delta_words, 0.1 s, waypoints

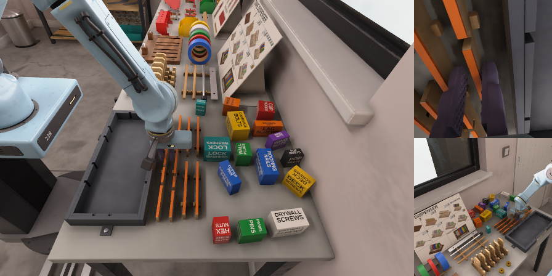R -94 483 381, 0 100 1, -100 0 -3, 15. Base. Camera 510, 4 73 69, 100 -6 0

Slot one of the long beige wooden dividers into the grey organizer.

R right 0 tipnear 1 cw 1 close 15
